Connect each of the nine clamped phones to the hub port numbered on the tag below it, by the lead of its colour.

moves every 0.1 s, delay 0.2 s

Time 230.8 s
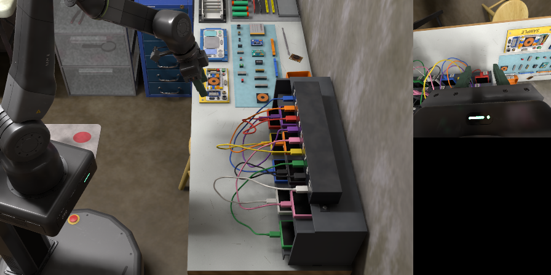C550 R500745508534594500500500600050e420627478

R503493494500500500474
R508486486500500501500
R515479476500500502500
R522475469500500503500
R527476464500500504500
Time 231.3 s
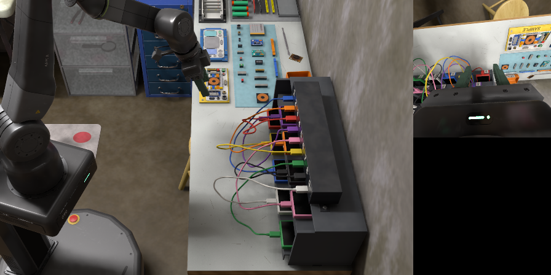C550 R504740502533595500500500600027e419626474

R531479463500500504500
R534483463500499503500
R536487463499499503500
R538491464499500503500
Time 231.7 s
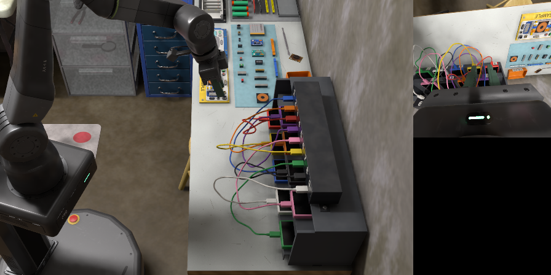C550 R515731489528596501499499600024e424626468

R540495466500500503500
R543499470500500503500
R544503473499500503500
R541508479499500502500
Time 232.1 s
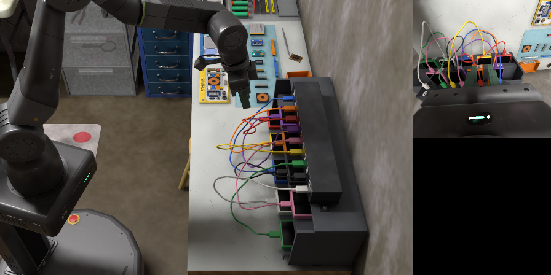C550 R533728474523597501498499600024e438633465

R537510484500500502500
R530510489
R523509493500500501500
R515507497
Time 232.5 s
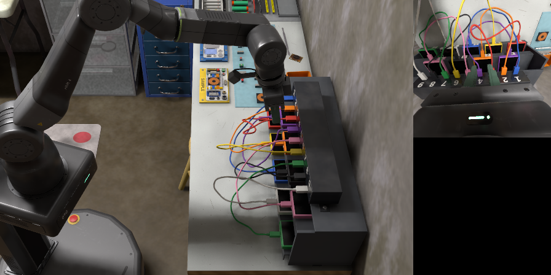C550 R551732465518598501498500600024e454643463

R509505499
R503502500500500500500
R501500499
hold
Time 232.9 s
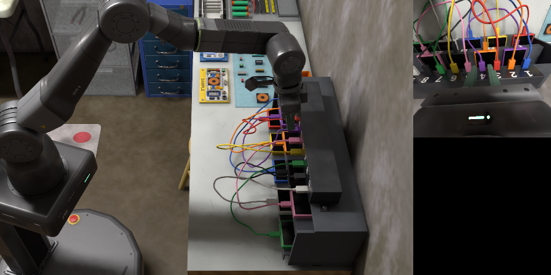C550 R557735464517598501498500600024e459648463

hold
hold
R500504500500500501500
R501509500500499502500
R501511500
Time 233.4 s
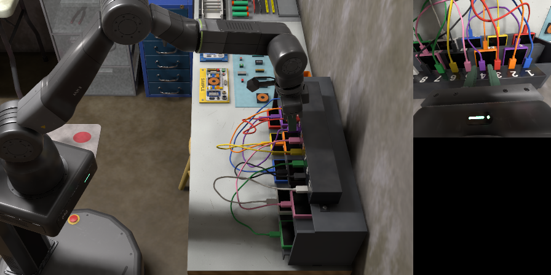C550 R557736464517599500498500600024e460649464

R500509499
R499505499
hold
hold
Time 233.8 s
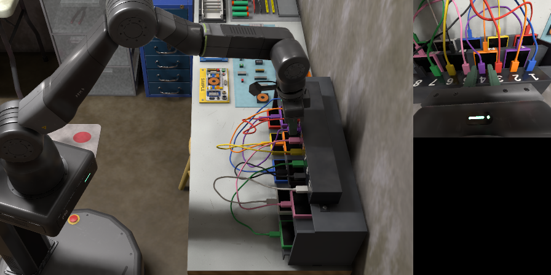C550 R558740464515599501497500600024e462651464

R498499500500500500476
hold
R499499499
hold
hold
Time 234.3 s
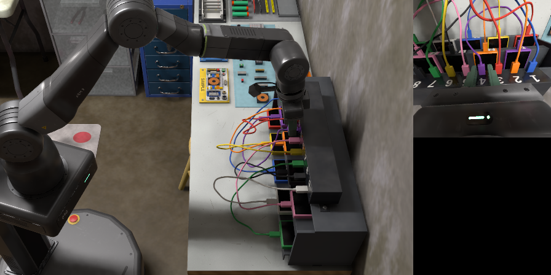C550 R558740464515599501497500600015e462651464

hold
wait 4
R500499500500501497500
R501500500500503495500
R503499500
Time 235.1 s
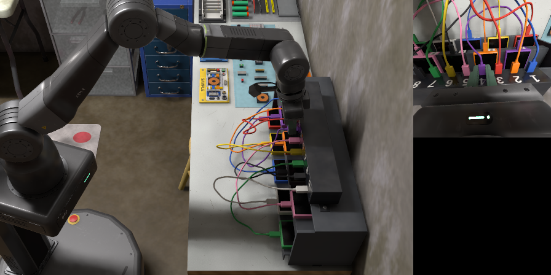C550 R558741464517598500498500600015e461650464

R506499500
R510499500
R513499500
R514500500
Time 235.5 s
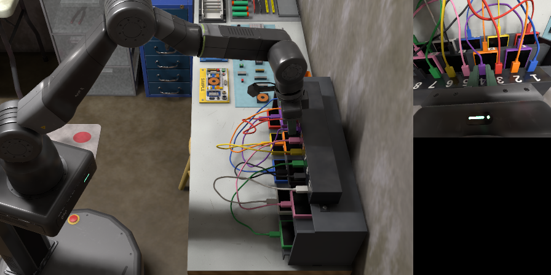C550 R558741464516599500499500600015e462651464

hold
hold
R508500500
R503500500
R500500500
